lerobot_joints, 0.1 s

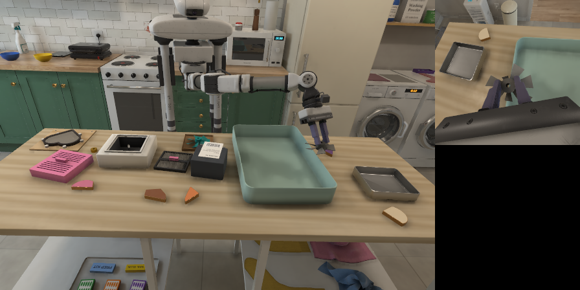R joints -4 103 -89 62 -110 75 -124, 896 401 143, 60 13 -79, 22 -97 1, 29. Torso joints 553. Base. Camera 1614 -119 567, -85 16 -50, 17 98 3
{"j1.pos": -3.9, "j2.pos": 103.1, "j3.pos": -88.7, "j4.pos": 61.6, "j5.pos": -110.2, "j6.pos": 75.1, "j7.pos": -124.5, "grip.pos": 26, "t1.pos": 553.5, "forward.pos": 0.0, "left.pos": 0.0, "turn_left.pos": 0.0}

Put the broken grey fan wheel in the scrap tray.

{"j1.pos": -3.9, "j2.pos": 103.0, "j3.pos": -88.7, "j4.pos": 61.6, "j5.pos": -110.2, "j6.pos": 75.1, "j7.pos": -124.5, "grip.pos": 0, "t1.pos": 553.5, "forward.pos": 16.2, "left.pos": 36.6, "turn_left.pos": 0.0}
